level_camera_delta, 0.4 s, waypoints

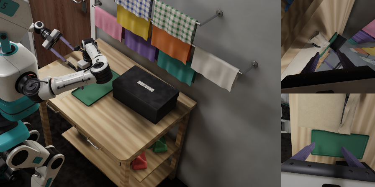R -188 1401 1517, 1 100 0, 70 0 72, 115. L -340 1399 1748, 76 31 -57, 60 -67 43, 75. Base. Camera 1480, 5 70 72, 100 -7 0

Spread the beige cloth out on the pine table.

R500500500500500500500 L504504506459497512503 B500500500
